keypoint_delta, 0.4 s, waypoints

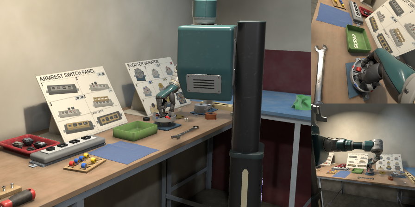R 50 449 1896, 5 99 -15, -94 -1 -35, 11, tips 15 29 124, 15 65 126, 6 44 69, -10 40 63, -22 40 56. Base. Camera 515, 0 21 98, 100 0 0

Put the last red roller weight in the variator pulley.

R472451467502501502493501502t500500500i500499500m500500503r500500503l500500503 B500500500
